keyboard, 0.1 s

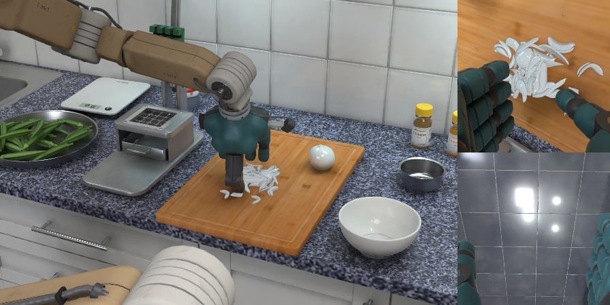R -44 612 423, 0 100 0, 42 0 91, 156, tips 0 -96 181, 43 93 184, 14 93 184, -14 93 184, -43 93 184. L 14 747 1378, 6 91 40, -16 41 -90, 59, tips 0 44 180, 43 -41 183, 14 -41 183, -14 -41 183, -43 -41 183. Camera 1719, -1 46 89, 100 2 0

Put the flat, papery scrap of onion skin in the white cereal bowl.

L> a1 s6 k1 z2
